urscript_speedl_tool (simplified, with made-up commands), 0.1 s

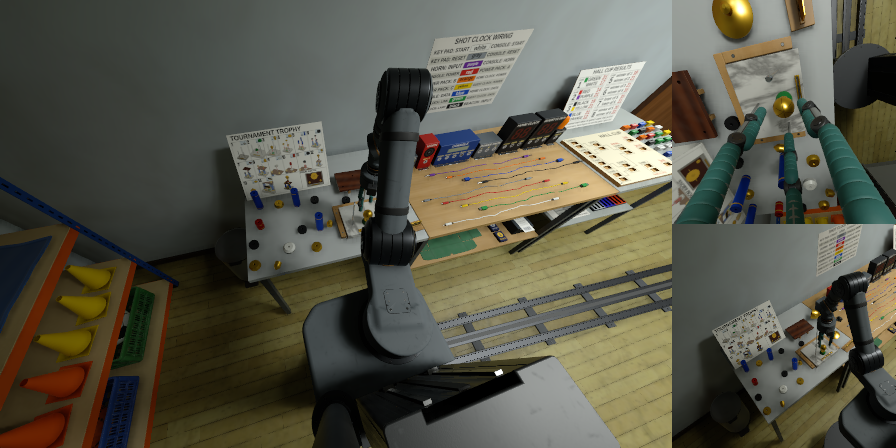R 134 710 561, 1 100 1, 72 0 -70, 57. Base. Head -17 56. Camera 1613, 0 83 56, 100 0 0

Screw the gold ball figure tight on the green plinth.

speedl(in_tool([0.007, -0.002, 0.043, 0.01, -0.03, -0.19]), a=5)
rq_move(142)
set_base([0.000, 0.000, 0.00])
set_head([0.00, 0.00])
